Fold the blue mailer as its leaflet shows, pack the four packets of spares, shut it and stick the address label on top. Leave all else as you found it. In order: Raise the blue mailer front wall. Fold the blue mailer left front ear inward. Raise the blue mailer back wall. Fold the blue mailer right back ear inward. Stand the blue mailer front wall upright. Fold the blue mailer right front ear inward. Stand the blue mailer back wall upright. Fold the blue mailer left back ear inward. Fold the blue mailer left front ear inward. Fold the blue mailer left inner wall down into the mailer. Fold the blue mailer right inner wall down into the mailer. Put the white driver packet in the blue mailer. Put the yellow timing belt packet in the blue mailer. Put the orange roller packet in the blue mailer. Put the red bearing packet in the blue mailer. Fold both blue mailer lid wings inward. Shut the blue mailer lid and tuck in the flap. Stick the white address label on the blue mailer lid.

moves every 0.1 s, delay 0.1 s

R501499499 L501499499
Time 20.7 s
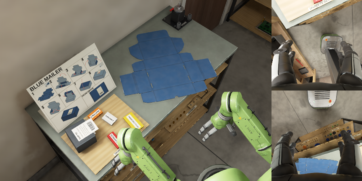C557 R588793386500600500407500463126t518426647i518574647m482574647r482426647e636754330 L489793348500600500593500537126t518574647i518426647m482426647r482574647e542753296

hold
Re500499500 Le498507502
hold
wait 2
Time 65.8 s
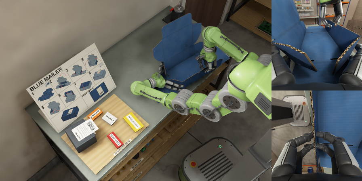C557 R601823499509599487445516582000t519491643i518505641m482505640r482492643e655768458 L553829493585518550550505414126t519600628i518398629m482418642r482601630e554785419

Rt500513492i500491496m500483490r500519489 L508499491500494500500t500497502i500506504m500507503r500495504
L505500494t500496502m500509504r500494504
L503500497
L501500499i500504503
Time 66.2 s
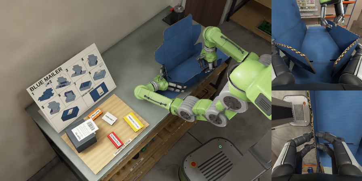C557 R601823499509599487445516582000t518490642i518504641m482505640r482492642e655768458 L554829490581518556556505417126t519598629i518401631m482419642r482600630e561789412

L500500498m500508504r500495504
L499500497
L499500497i500502502
L500499497
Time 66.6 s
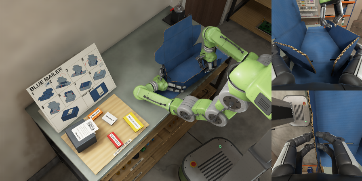C557 R601823499509599487445516582000t518490642i518504641m482505640r482492642e654768458 L554829490581518556556505417126t519597630i518402632m482419642r482600631e561789412

L500499498i500501501
hold
hold
hold
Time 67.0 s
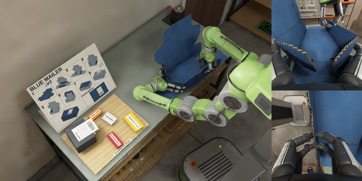C557 R601823499509599487445516582000t518490642i518504641m482505640r482492642e654768458 L553829490581517556556505417126t519597630i518402632m482420643r482599631e560789412

Rt500515492m500481489r500517490 L501499500501499500500i500500501m500504502r500498502
L501499501t500499500i500501500m500501500r500499500
L501499502500498500500t500501500i500500499m500499500r500501500
L501499503500498501500i500501500r500499500
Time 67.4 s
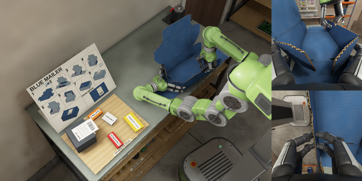C557 R601823499509599487445516582000t518490642i518504641m482505640r482492642e654768458 L553829490581517556556505418126t519598629i518402632m482420642r482600631e560789412

L501499502500498501500t500499501r500499501
L502499502500498500500t500498501
Lm500502501
L502499500t500497502i500505503m500506502r500496503
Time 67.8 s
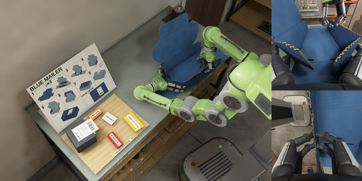C557 R601823499509599487445516582000t518490642i518504641m482505640r482492642e655768458 L553829491580517558558505419126t519600628i518400630m482418642r482602629e561789412

Lt500490507i500516510m500520507r500485511
L502499500501500501500t500483511i500527515m500533509r500473516
L502499500501501501500t500480512i500528515m500536509r500468518
L502499500500502500500t500482510i500517508m500534507
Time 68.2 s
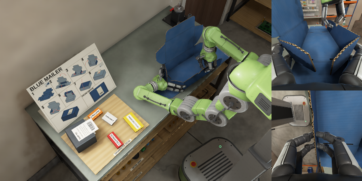C557 R601823499509599487445516582000t518491642i518504641m482505640r482492642e655768458 L553829491580517557557505418126t519595631i518417640m482426645r482598632e560789412

L502500501500502500500i500516506m500530506
R500499499 L503501501500501500500t500487507i500512504
L503501500500501500500i500512504m500531506
L504501500500502500500
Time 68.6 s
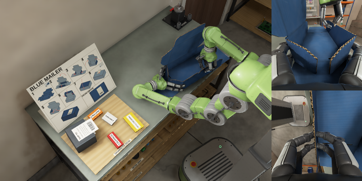C557 R601823499509599487445516582000t518491642i518505641m482505640r482492643e655768458 L553829491582517554554506416126t519592634i518426645m482427645r482595634e558788414

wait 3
Lt499489505i500512504m500532506r500475513
hold
hold
Lt500495502i500506502m500516504r500488507
Lt500500501i500500501m500500501r500499500
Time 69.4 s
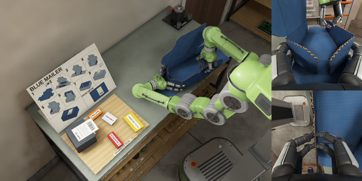C557 R601823499509599487446516582000t518491642i518505641m482505640r482492643e655768458 L553828491583518553553506415126t519591634i518426645m482427645r482595634e558787415

Lt500501499i500499500m500499500r500501499
Lt500501499i500499500m500499500r500502499
Lt500501498i500501501m500501501
Lt499502500i500497499m500497499r500500499
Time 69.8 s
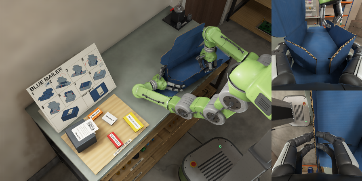C557 R601823499509599487446516582000t518491642i518505641m482505640r482492643e655768458 L553829491583517553553505416126t519593633i518421643m482423644r482597633e558788415

Lt499502500i500497499r500493504
Lt499500501i500503502m500503502r500501499
Lt500495502i500512505m500511504r500497502
L502500499t500494504i500495495m500490492r500492504
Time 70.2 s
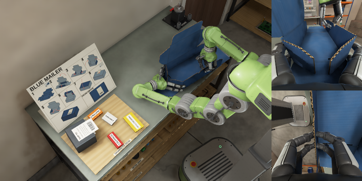C557 R601823499509599487446516582000t518491642i518505641m482505640r482492643e655768458 L553829491583517553553505415126t518595632i518415640m482419643r482596633e558788415

L503500498500500500500t500495504i500492494m500487490
Rr500517491 L504499496500498500500t500496504i500489492m500484489r500491504
L503499496500497500500t500497503i500495496m500493496r500493504
L503499495500496500500m500500501
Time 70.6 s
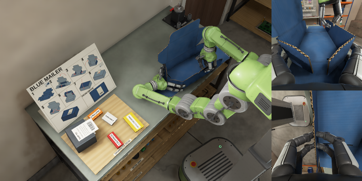C557 R601823499509599487446516582000t518491642i518505641m482505640r482492643e655768458 L554829491583517554554505416126t518590636i518408635m482410635r482592635e559788414

L503499496r500494504
Li500501500m500503502
Li500502501r500494504
Li500500499m500504503r500499501
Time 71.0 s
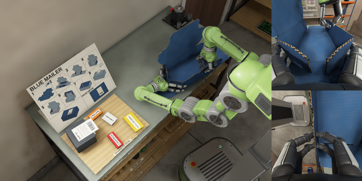C557 R601823499509599487445516582000t518491642i518505641m482505640r482492643e654768458 L554829489581517556556505417126t518589637i518407634m482409636r482590636e561790411

Li500500501m500509506r500501500
Lm500512508r500501499
Lt500496502i500505503m500505502r500494503
Lt500488506i500521510m500516507r500480510
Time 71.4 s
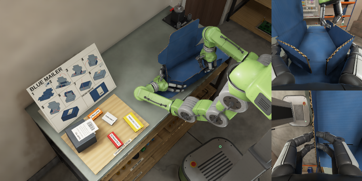C557 R601823499509599487445516582000t518491642i518505641m482505640r482492643e655768458 L554829489581517556556505418126t518589637i518406634m482413639r482592635e561790411

Lt500479509i500533513m500529510r500466513
Lt500477509i500534512m500534510r500462513
Li500525508m500534509
Ri500490495m500480488 Li500522507m500532509r500462512
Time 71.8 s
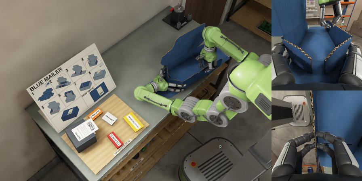C557 R601823499509599487445516582000t518491642i518505641m482505640r482492643e654768458 L554828489581517556556505417126t519583640i518419640m482417641r482588637e561789411

L502503500500498500500i500520507r500461512
hold
hold
R500500500500500500500
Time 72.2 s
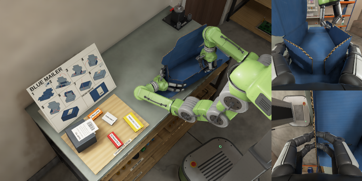C557 R601823499509599487445516582000t518491642i518505641m482505640r482492643e654768458 L554828489581518556556505417126t519582641i518420640m482418641r482588637e561789411

Li500519506r500460512
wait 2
R500500500500500500500
Lt499481507i500517506
hold
Lr500459512
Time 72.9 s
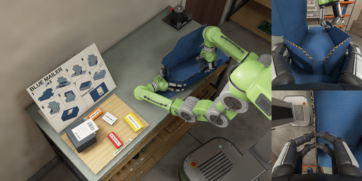C557 R601823499508599486445516582000t518491642i518505641m482505640r482492643e654769459 L554828489581518556556505417126t519582641i518420640m482418641r482588637e561789411

Rt500513493m500481488r500516492
Rt500506497i500495498m500490495r500508497 L502505500
Rt500499500i500500501m500499500r500501500 L502507500i500516505r500458512
Ri500501500m500501500r500499500 L502508500
Rt500499500i500502500m500502500r500499499
Rt500499500i500502500m500502500r500498500 Lt500480507i500528509m500534509r500465511
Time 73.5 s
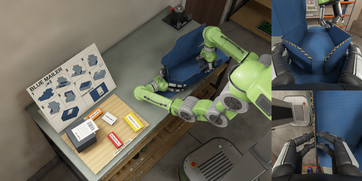C557 R601823499508599486445516582001t518489643i518506642m482507641r482490644e654769459 L554829489581518556556505417126t519583641i518418639m482417640r482587638e561789412

Rt500498500i500502500m500502500r500498500
Ri500502500
Ri500502500m500502500r500498500
Rt500496502i500508502m500506503r500495501
Rt500494503i500509504m500509505r500493502
Rt500494503i500509504m500509505r500493503
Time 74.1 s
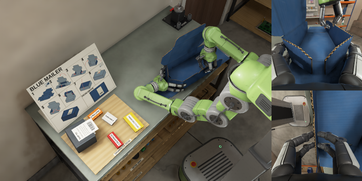C557 R601823499508599486445516582007t518487643i518510642m482510641r482487644e654769459 L554829489581518556556505417126t519583640i518419640m482418641r482588637e561789412

R500500502501501500500t500496502i500506503m500507503r500495502
Rt500497501i500504501
hold
R500500500r500499500
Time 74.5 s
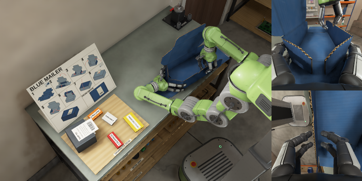C557 R601823500508599487446515583023t518480646i518519646m482519646r482480646e654769459 L554829489581517556556505417126t519583640i518419640m482418641r482588637e561789412

Ri500501500
R500496500m500501500
R500479500500499500500 L502505499
R499464501503495501500
R496466506512484505500e505502491 Le503502497
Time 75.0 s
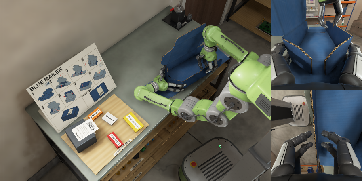C557 R601820499508599487445515582025t518479646i518521646m482520646r482479646e654767458 L554829489581517556556505417126t519583640i518419640m482418641r482588637e561789412

R493477510521472509500 L502505499
R492485512525466510500
R492487513527465511500
R492489514527464512500
